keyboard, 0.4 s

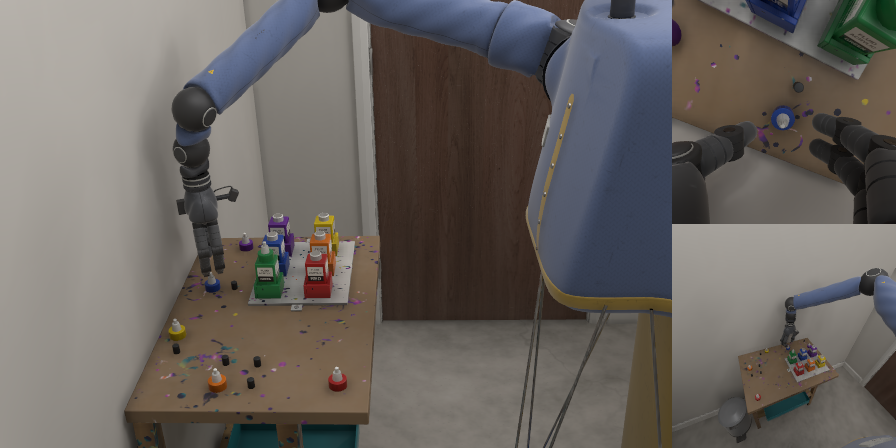R -338 865 1531, 1 100 -1, 28 -1 -96, 57, tips 0 -41 176, 15 39 178, -15 39 178. Base. Camera 946, -3 46 89, 100 6 0

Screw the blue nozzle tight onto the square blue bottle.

> a3 f11 w1 q2
